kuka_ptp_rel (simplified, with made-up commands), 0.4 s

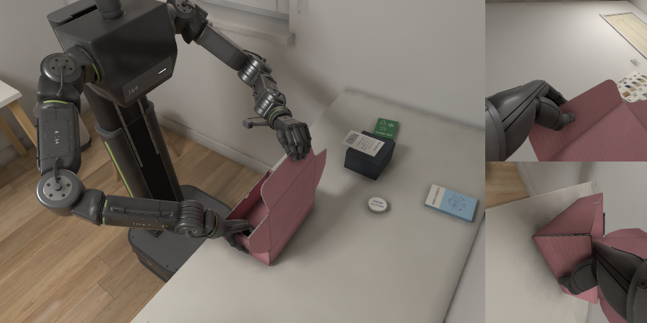R joints 54 44 -79 83 77 -26 -68, 593 -169 822, 59 -9 -80, 6 100 -7, 4, tips 11 32 103, 20 48 104, 3 49 104, -10 49 101, -23 48 92. L joints 44 23 -49 94 -3 -19 56, 644 -19 1069, 64 -55 -54, -51 21 -83, 0, tips 13 -32 104, 16 -48 106, 3 -41 103, -10 -40 102, -23 -42 92. Torso joints 756. Base. Camera 954 -533 1665, -48 52 -71, 79 61 -9

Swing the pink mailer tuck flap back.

R: PTP_REL {A1 0.01, A2 -0.08, A3 0.02, A4 -0.18, A5 0.23, A6 -0.03, A7 -0.24}
R: GRIP(0.0)
L: PTP_REL {A1 -10.71, A2 -6.79, A3 10.84, A4 -4.79, A5 -8.68, A6 20.09, A7 -5.46}
L: SET_thumb({thumb_x -1.2, thumb_y 0.3, thumb_z 1.4})
L: SET_index({index_x -0.3, index_y 1.1, index_z -0.4})
